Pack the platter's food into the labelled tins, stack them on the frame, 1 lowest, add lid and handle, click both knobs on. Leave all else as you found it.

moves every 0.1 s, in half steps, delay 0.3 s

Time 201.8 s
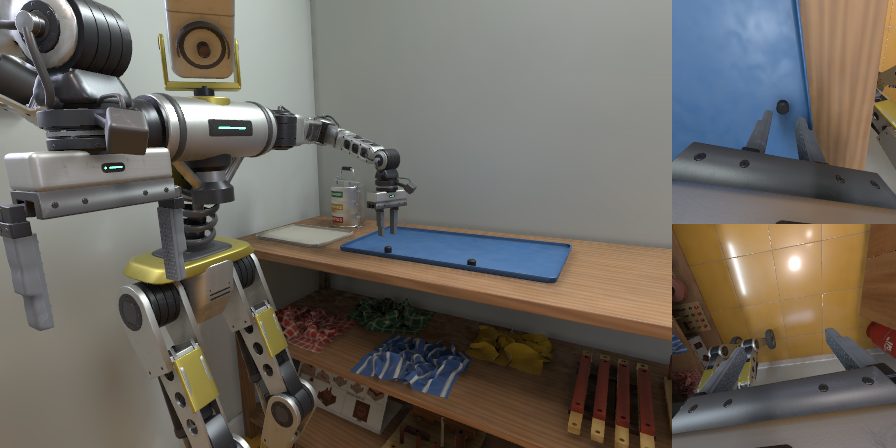C512 R448533333500600500447500415110e381460353 L535572533500600500413500451033e488491581

L498526501
L498512501
hold
hold
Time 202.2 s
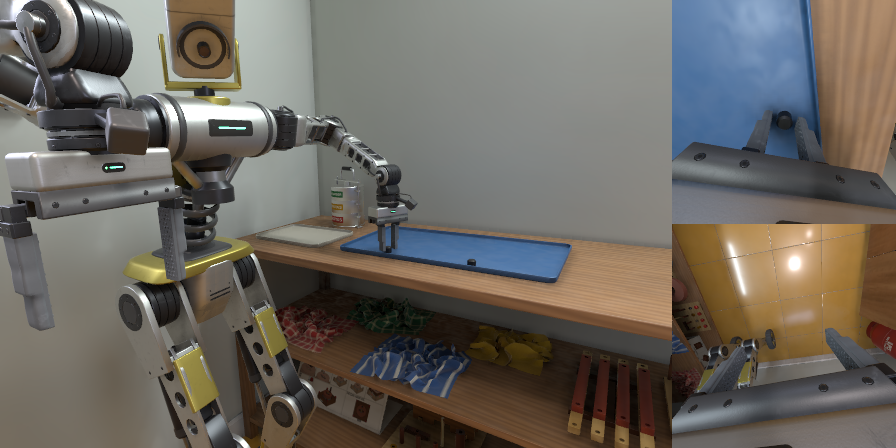C512 R448533333500600500447500415110e381460353 L535581533500600500413500451033e492491579

L500500500500500500467
hold
hold
hold
L500498500
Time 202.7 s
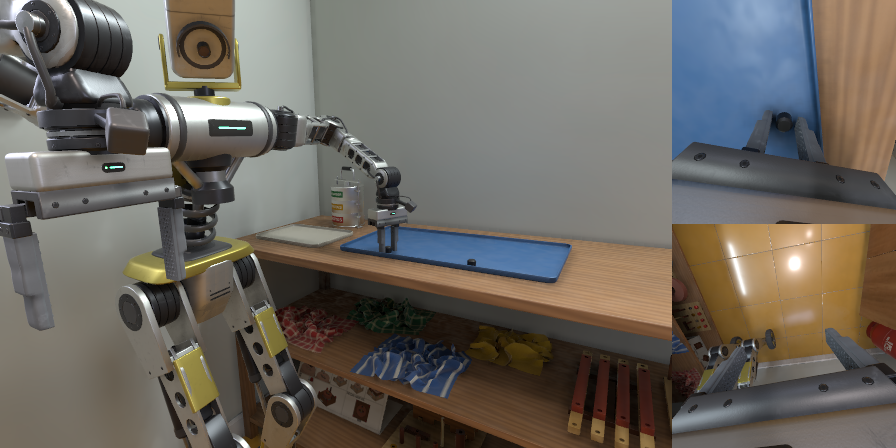C512 R448533333500600500447500415110e381460353 L535582533500600500413500451021e493491579

L500486500
L502472499
L500466500
L500468500
L500482500
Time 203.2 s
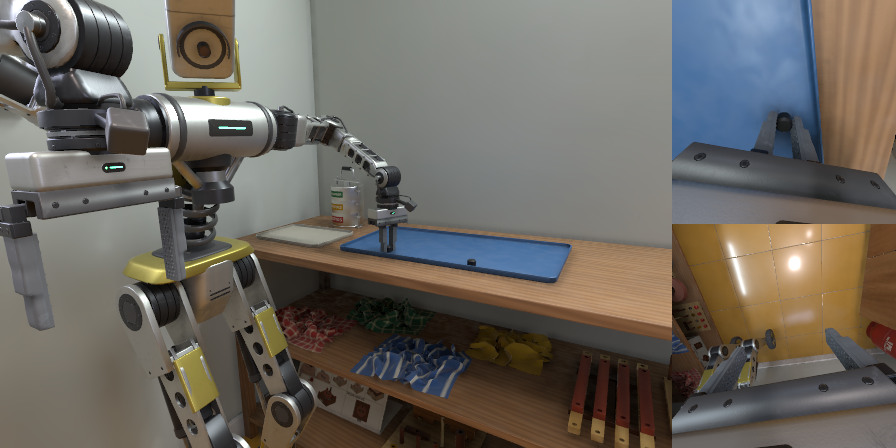C512 R448533333500600500447500415110e381460353 L535579533500600500413500451021e491491580

L500494500
hold
hold
L496484523e474506511
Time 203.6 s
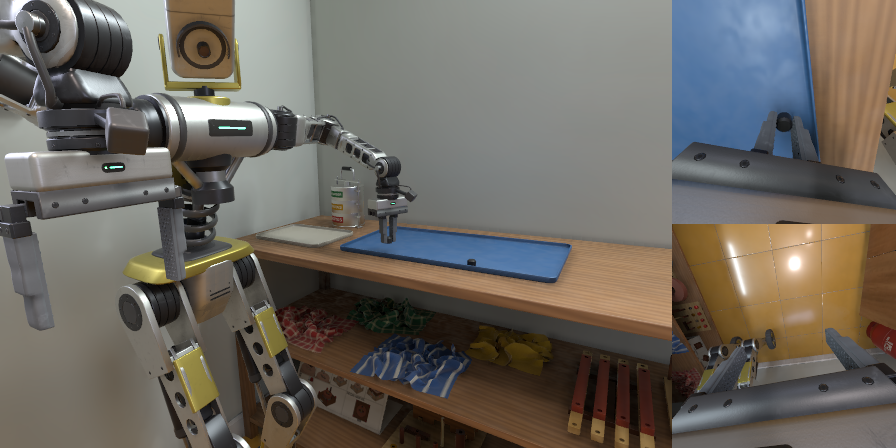C512 R448533333500600500447500415110e381460353 L535574533500600500413500451021e489490580

L491466547
L486454566
L487446579
L487442585
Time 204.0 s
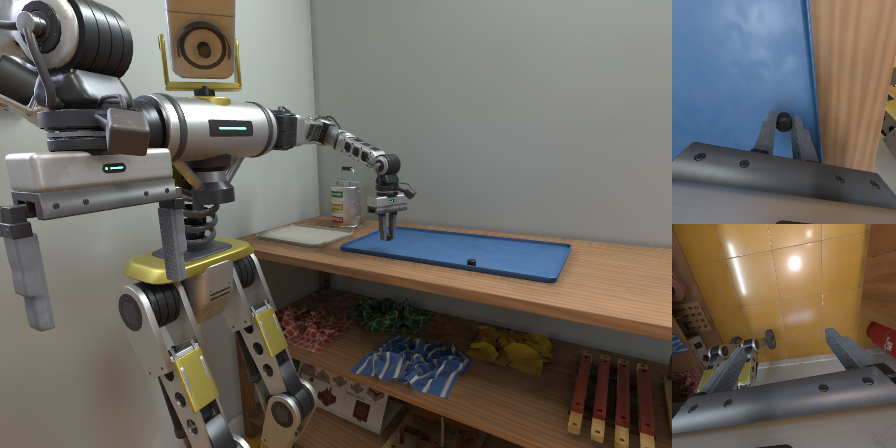C512 R448533333500600500447500415110e381460353 L534570538500600500413500451021e483491583

L485442584
L485442584e439496503
L485442584e444500501
L487442585
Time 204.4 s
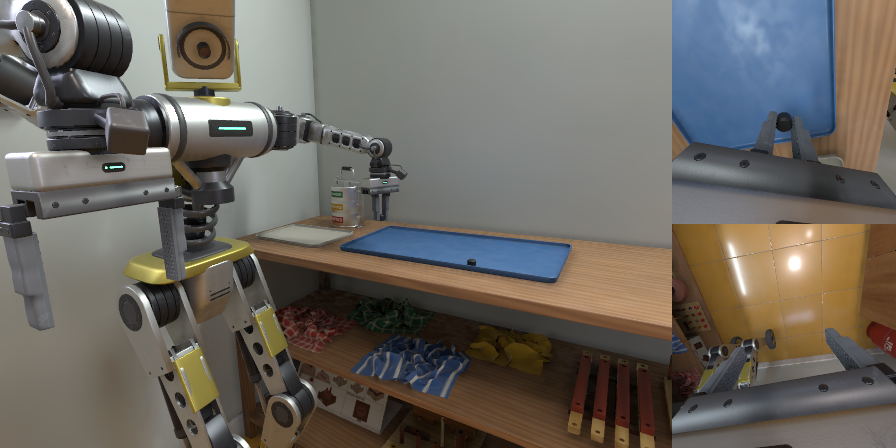C512 R448533333500600500447500415110e381460353 L531558556500600499413500451021e467488585

L487442585
L485442584
L485444586
L484452588e488496498
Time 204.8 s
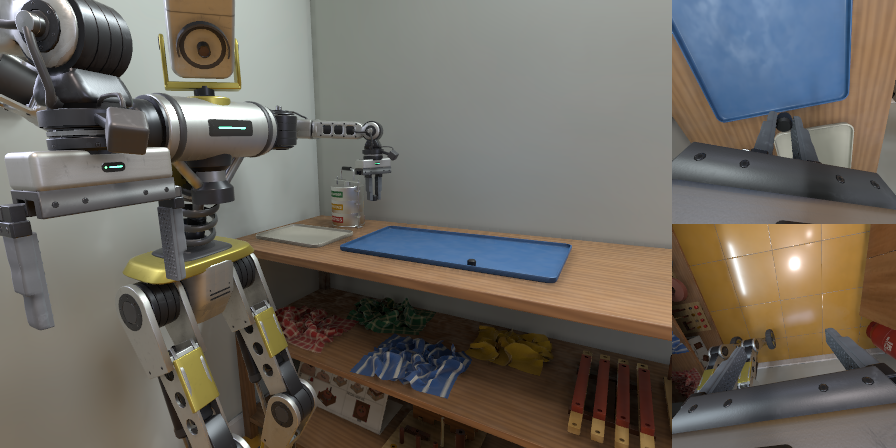C512 R448533333500600500447500415110e381460353 L528544575500600499413500451021e456487585

L484460593e493496499
L484472597e497496499
L484482599e509496501
L485494601
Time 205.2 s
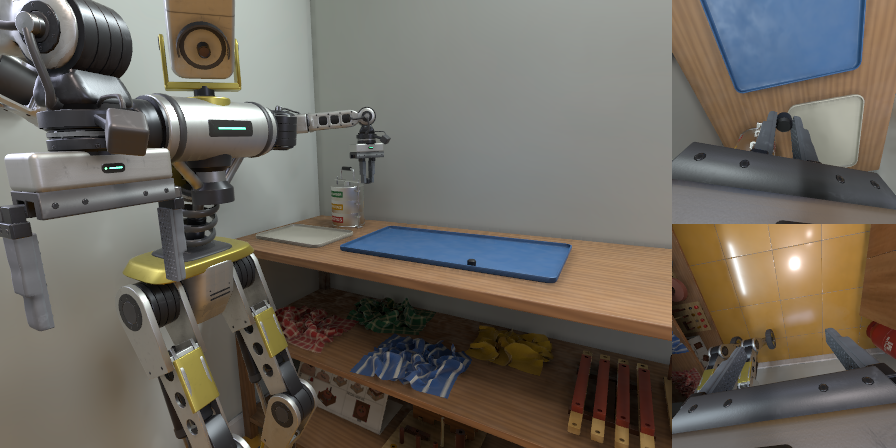C512 R448533333500600500447500415110e381460353 L525534592500600499413500451021e453485585

L484502599
L486510581
L490514560
L497510534
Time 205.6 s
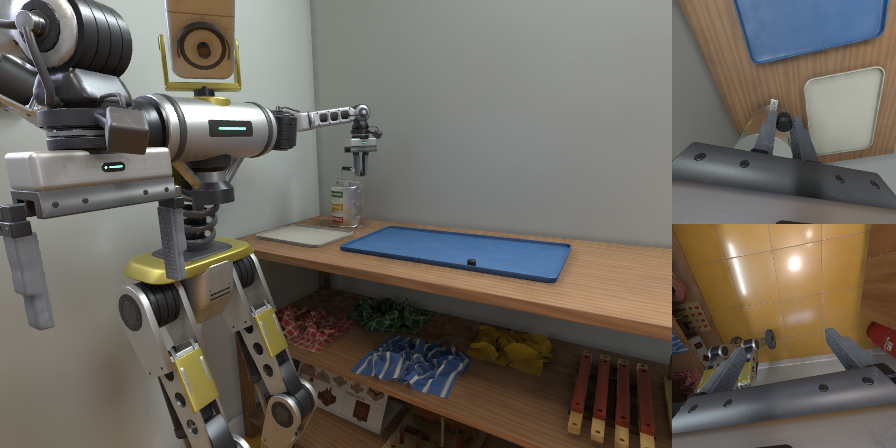C512 R448533333500600500447500415110e381460353 L520531617500600499413499451021e456484585

hold
L500500500
hold
L500502500
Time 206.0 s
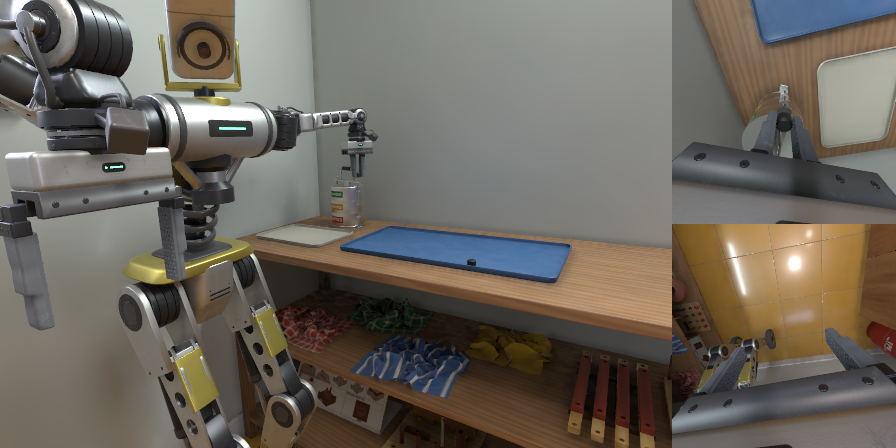C512 R448533333500600500447500415110e381460353 L519533625500600500413500451021e459484585

L500508500
L500514500
L500518500
L500518500
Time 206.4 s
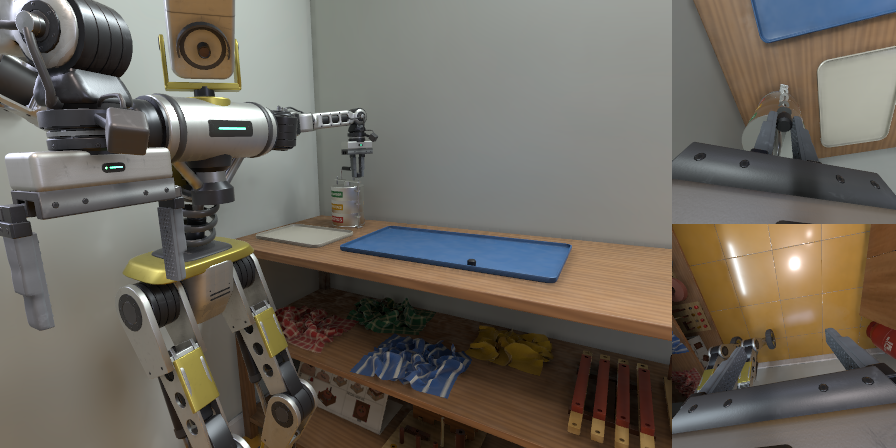C512 R448533333500600500447500415110e381460353 L519534625500600500413500451021e459485585

L500516500
L500516500
L500524500
L500528500
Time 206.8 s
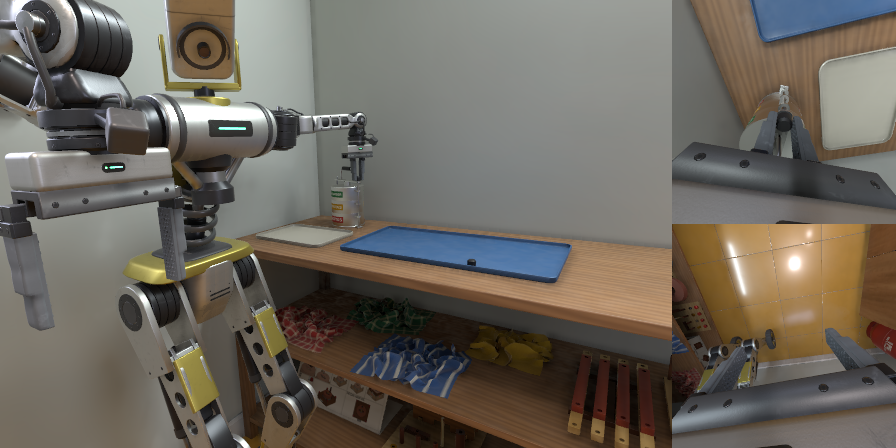C512 R448533333500600500447500415110e381460353 L519537625500600500413500451021e459486585

L500528500
L500524500
L500514500
L500506500e497506499
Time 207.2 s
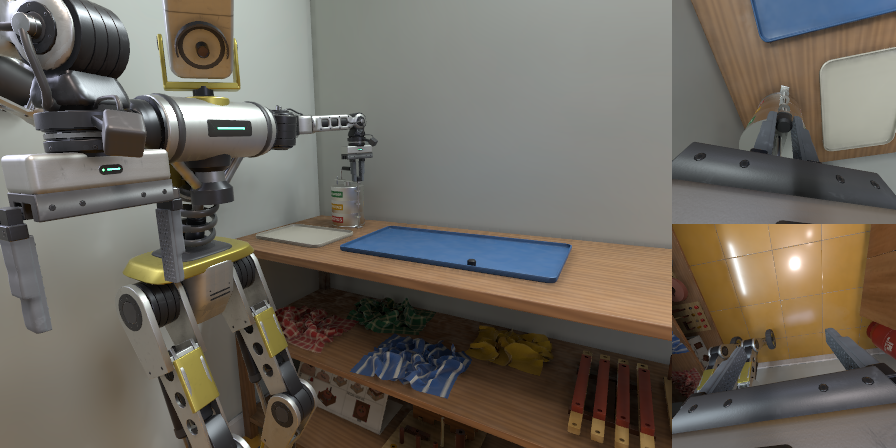C512 R448534332500600500447500415110e381460353 L519538625501600500413501451021e459486585

L500498500e500506500
L500490500
hold
L499490498
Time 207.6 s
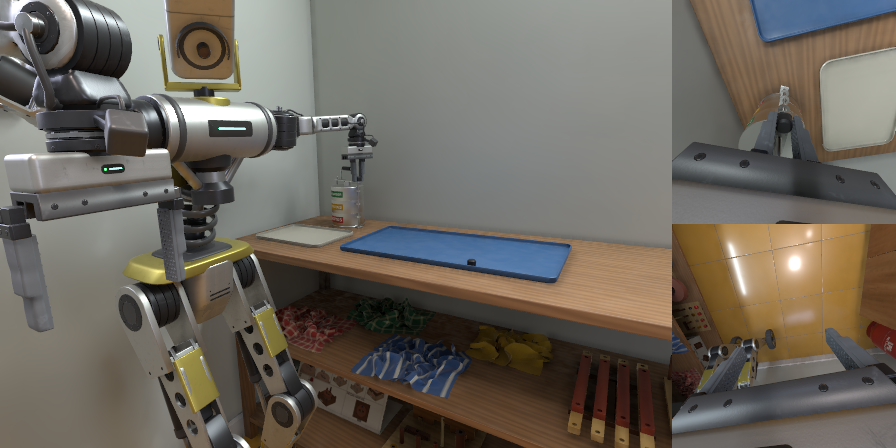C512 R448533333500600500447500415110e381460353 L519538625500600500413500451021e459487585

hold
hold
L501492497502500499510
L501492497502500499508
L498492496
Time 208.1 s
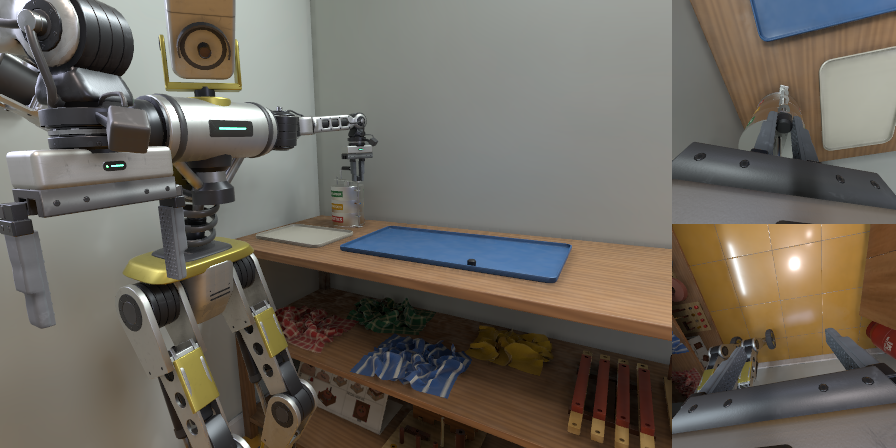C512 R449533333500600500447500415110e381460353 L519537625500600500413500451021e459486585

L505484487500494500500
L514472471500488500500
L529486443501480497500
L540512419500472496500
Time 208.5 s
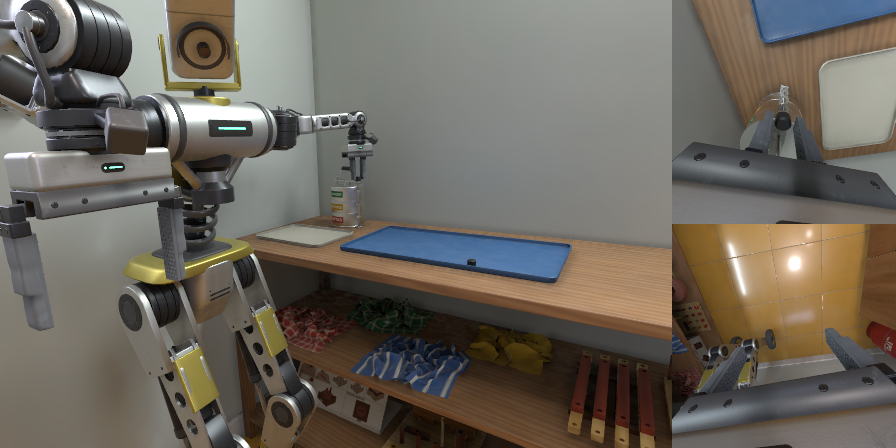C512 R448533333500600500447500415110e381460353 L519535624501600501413501451029e458486585

L545526408500470496500e498510501
L545526408500470496500e507512501
L545524408500468496500e516512502
L545524408500468496503
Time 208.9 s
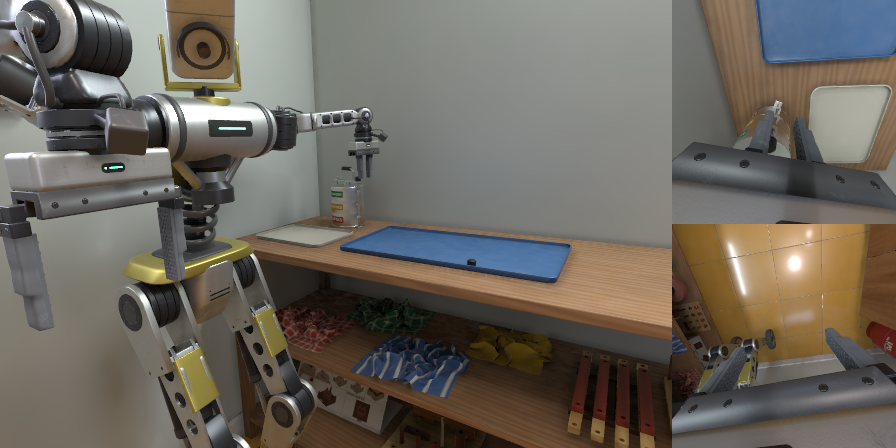C512 R448533333500600500447500415110e381460353 L527535608503600502425504434029e457485585

L545526410500468494500
L545526410500468494500
L545526408500468494500e547506498
L545526408500468494500e549512497
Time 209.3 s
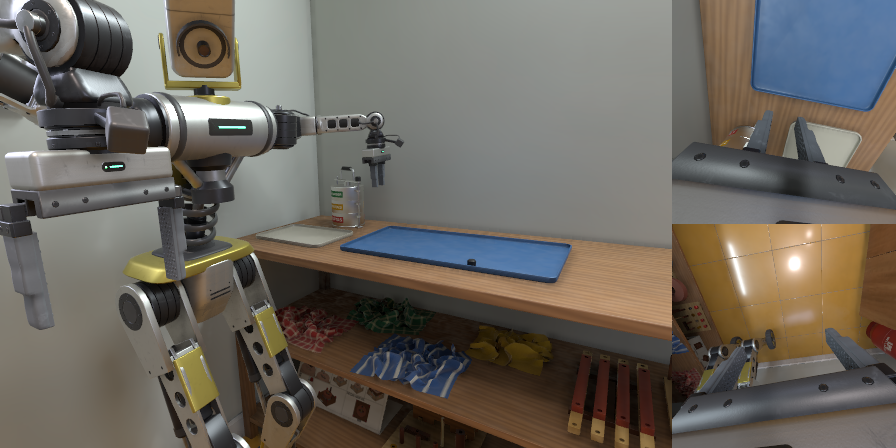C512 R448533333500600500447500415110e381460352 L538541587506600504443507418032e462487585

L545524410500468494500
L545524410498468494500
L545526408498468494500
L545526408498468494500
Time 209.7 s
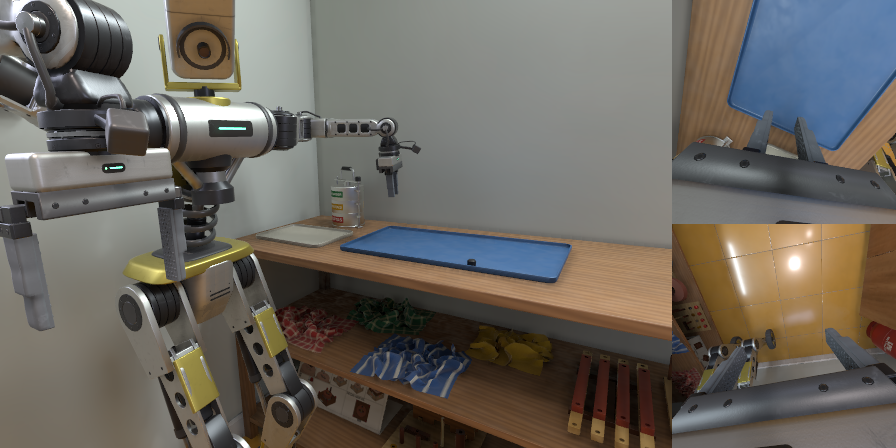C512 R448533333500600500447500415110e381460353 L548546567510599506464509407032e473488585

L543524409497468493500
L544524411499468492500
L545526410499468492500
L545526408497470493500
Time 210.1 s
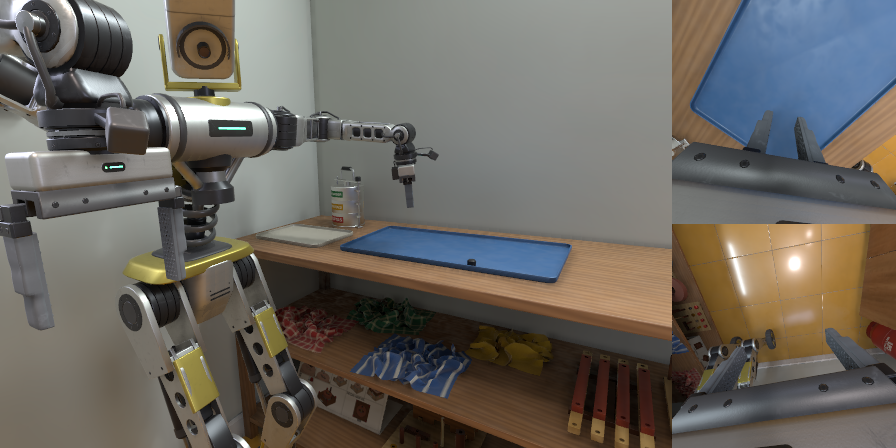C512 R448533333500600500447500415110e381460353 L558552547512599507488509401032e490489580

L545524408497470493500
L545524410497468493500
L545524410497468493500
L545524408497470493503e565516432
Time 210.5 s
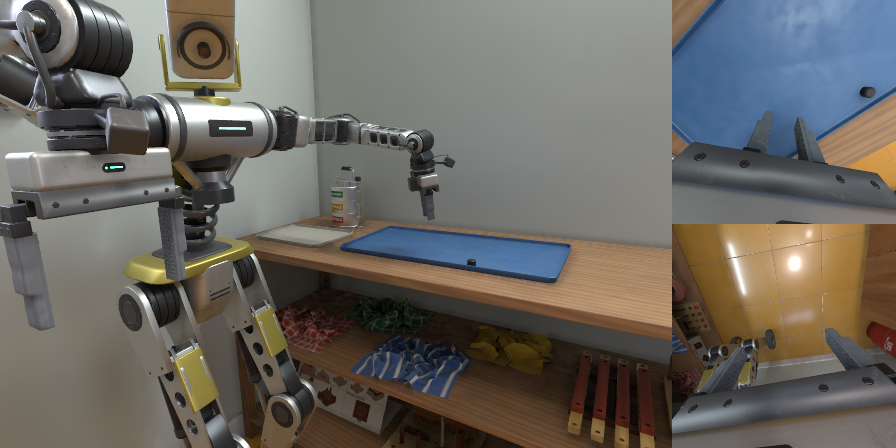C512 R448533333500600500447500415110e381460353 L568558526516598509512507401032e507493570

L543524409496470491500e562512425
L543524414494470491500
L537520427495474493500
L530516440498480494500
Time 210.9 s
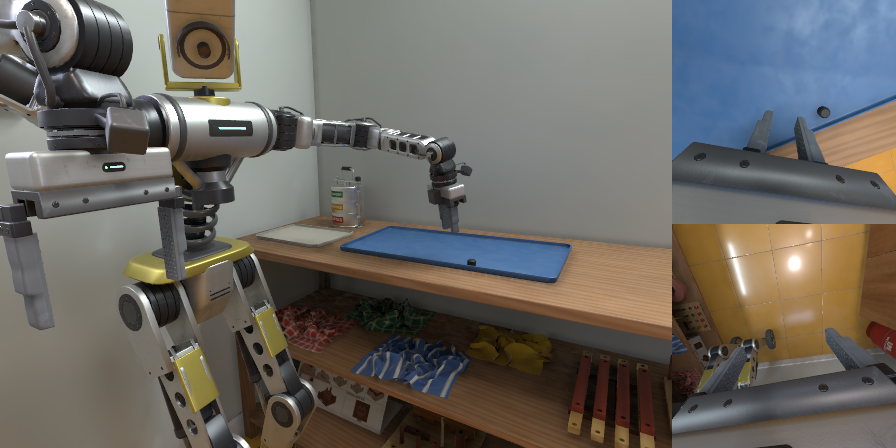C512 R448533333500600500447500415110e381460353 L578563506519598511535504407035e522496555

L516508465498490496500
hold
hold
hold
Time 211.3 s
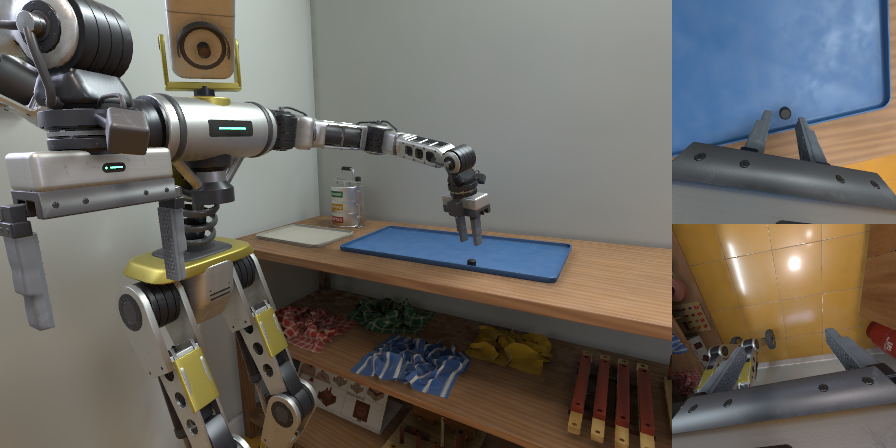C512 R448533333500600500447500415110e381460353 L584567493521597512549500413035e529499543

L500522500
L500542500
L501552502
L500552500
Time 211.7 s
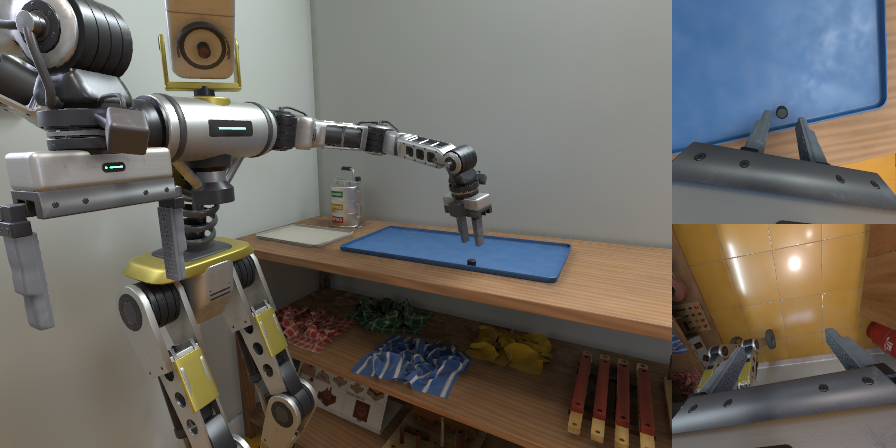C512 R448533333500600500447500415110e381460353 L584568493521597512549500413035e529500543

L498542501
L500528500
L500514500
hold
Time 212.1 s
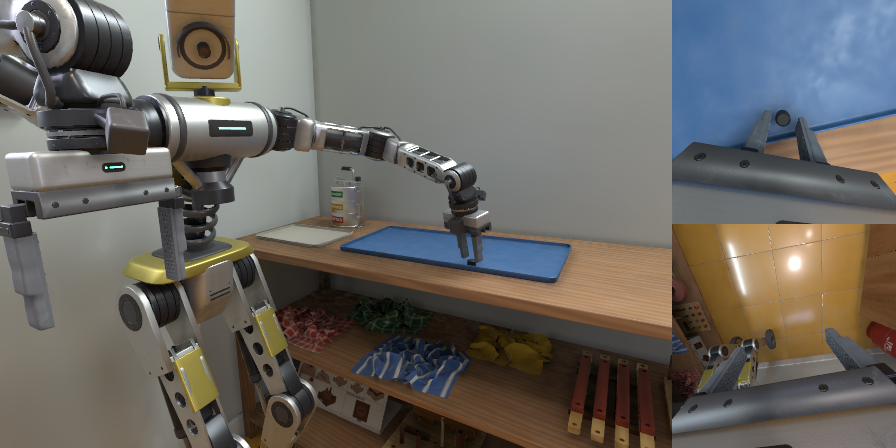C512 R448533333500600500447500415110e381460353 L584579493521597512549500413035e530504541

hold
L500498500500500500465
hold
L500500500
